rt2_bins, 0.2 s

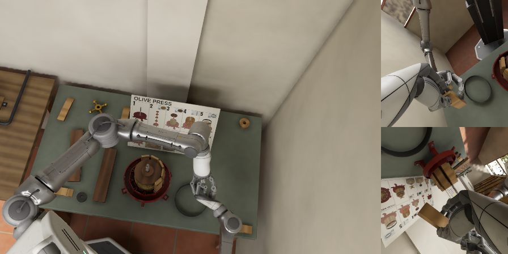R 639 -187 266, 78 58 21, -53 81 -27, 29, tips 15 28 134, 26 73 135, 7 73 135, -11 47 60. L 627 -172 331, 30 -12 -95, 80 57 18, 9, tips 16 -36 135, 26 -59 136, 7 -62 136, -11 -44 71. Base. Camera 110 -270 1769, 41 16 -90, 56 -82 11

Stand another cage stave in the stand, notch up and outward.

0 128 128 128 128 128 128 220 128 128 128 128 128 128 128 128 128 128 128 128 128 128 128 128 128 128 243 127 130 128 128 126 128 128 130 128 128 128 128 128 128 128
